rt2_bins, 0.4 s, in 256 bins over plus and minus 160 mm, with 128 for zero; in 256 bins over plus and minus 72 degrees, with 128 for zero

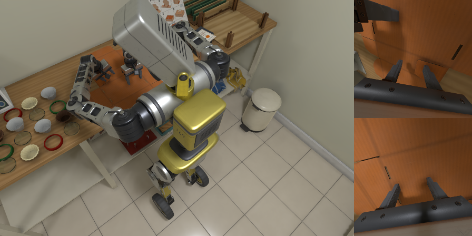R 487 -59 15, 0 0 -100, 5 100 0, 70. L 589 47 35, 18 -41 -89, 12 91 -39, 54. Base. Camera -356 372 1007, 40 -37 -84, -66 -75 2

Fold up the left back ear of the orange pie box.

0 128 128 128 128 128 128 93 128 137 152 132 128 129 128 128 128 128
